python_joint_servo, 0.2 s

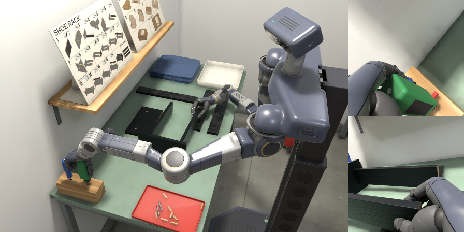R joints 85 14 -41 74 83 -88 -38, 422 -300 56, 13 83 -54, 97 1 25, 8, tips 19 35 124, 21 60 126, 5 57 125, -12 54 122, -27 56 108. L joints 30 82 -76 30 82 -55 -20, 735 325 173, 0 7 -100, -96 27 2, 67, tips 16 -6 124, 21 -88 126, 4 -87 125, -13 -88 122, -27 -86 110. Torso joints 608. Base. Camera 138 1000 1093, 24 -75 -62, -95 -31 0
right.servo_j([1.480, 0.249, -0.719, 1.298, 1.454, -1.541, -0.663])
right.gripper.move(0.008)
right.move_thumb(0.019, 0.035, 0.124)
right.move_index(0.021, 0.060, 0.126)
right.move_middle(0.005, 0.057, 0.125)
right.move_ring(-0.012, 0.054, 0.122)
right.move_little(-0.027, 0.056, 0.108)
left.servo_j([0.517, 1.427, -1.325, 0.530, 1.423, -0.952, -0.347])
left.gripper.move(0.067)
left.move_thumb(0.016, -0.006, 0.124)
left.move_index(0.021, -0.088, 0.126)
left.move_middle(0.004, -0.087, 0.125)
left.move_ring(-0.013, -0.088, 0.122)
left.move_little(-0.027, -0.086, 0.110)
torso.move(0.608)
base.move(0.000, 0.000, 0.000)

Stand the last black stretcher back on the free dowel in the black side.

right.servo_j([1.482, 0.247, -0.718, 1.296, 1.453, -1.540, -0.668])
right.gripper.move(0.000)
right.move_thumb(0.016, 0.079, 0.098)
right.move_index(0.019, 0.028, 0.108)
right.move_middle(0.005, 0.040, 0.116)
right.move_ring(-0.011, 0.049, 0.120)
left.servo_j([0.519, 1.481, -1.302, 0.548, 1.417, -1.014, -0.321])
left.move_thumb(0.016, -0.005, 0.125)
left.move_index(0.021, -0.088, 0.125)
left.move_little(-0.028, -0.089, 0.109)
